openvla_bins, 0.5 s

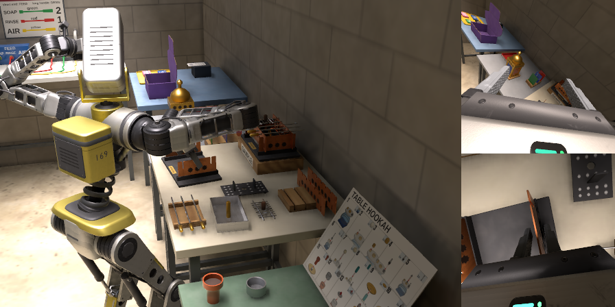R -124 36 1863, 41 75 51, 36 38 -85, 26. L -489 -391 1868, 63 -9 77, 77 -4 -63, 110. Base. Camera 1705, -1 -91 -41

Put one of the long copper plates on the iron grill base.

128 115 122 128 128 128 60 128 128 128 128 128 128 255 128 128 128
